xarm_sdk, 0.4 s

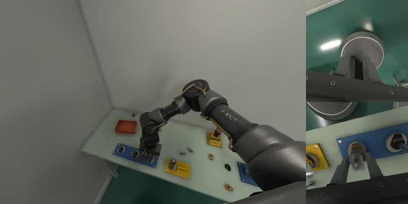R 421 -65 58, 1 0 -100, 47 88 0, 38. L 190 260 18, 0 0 -100, 50 -87 0, 30. Base. Camera 132 -17 747, 73 -15 -67, -21 -98 0
right.set_servo_cartesian([421.3, -64.6, 58.0, 179.8, 0.4, 151.7])
right.set_gripper_position(292)
left.set_servo_cartesian([190.0, 259.7, 18.3, -179.9, 0.0, 30.1])
left.set_gripper_position(231)
base.move(0.0, 0.0, 0.0)

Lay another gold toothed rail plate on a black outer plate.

right.set_servo_cartesian([407.0, -97.7, 125.1, 180.1, -1.5, 131.3])
right.set_gripper_position(338)
left.set_servo_cartesian([189.8, 259.6, 18.5, -179.9, 0.0, 30.1])
